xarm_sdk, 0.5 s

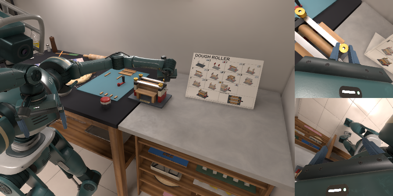R 199 -120 1133, 0 -1 -100, -84 -54 1, 110. L 553 525 1047, -15 68 -72, 98 21 0, 27. Base. Camera 637 -556 1573, -15 84 -52, 98 18 0
right.set_servo_cartesian([199.3, -120.4, 1133.1, 179.7, -0.2, -57.6])
right.set_gripper_position(850)
left.set_servo_cartesian([552.8, 524.7, 1047.4, -179.9, -44.1, 102.3])
left.set_gripper_position(205)
base.move(0.0, 0.0, 0.0)

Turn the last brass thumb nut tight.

left.set_gripper_position(313)
base.move(0.0, 0.1, 0.0)
